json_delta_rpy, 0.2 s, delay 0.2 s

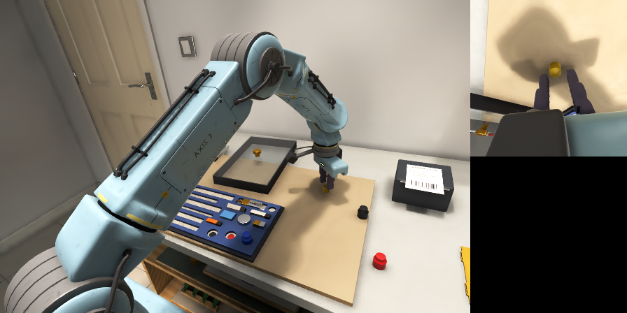R 664 -150 48, 0 0 -100, -71 -70 1, 26. Base. Camera 16 -303 499, 72 50 -48, 51 -85 -12

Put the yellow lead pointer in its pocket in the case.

{"arm": {"position": {"x": 0.2, "y": 0.1, "z": -4.5}}}
